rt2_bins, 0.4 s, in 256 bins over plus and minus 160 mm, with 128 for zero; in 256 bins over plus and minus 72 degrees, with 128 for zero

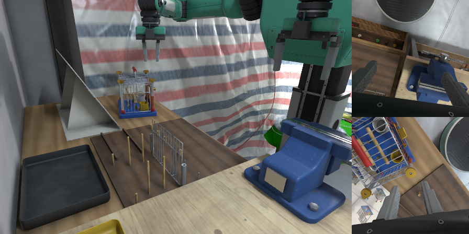R 434 -440 250, 0 1 -100, -80 59 1, 37. L 323 100 283, 0 0 -100, 0 100 0, 110. Base. Camera 911 373 387, -55 -74 -39, -81 59 2

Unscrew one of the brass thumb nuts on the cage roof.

0 128 129 91 127 128 126 170 128 128 128 128 128 128 0 128 128 128
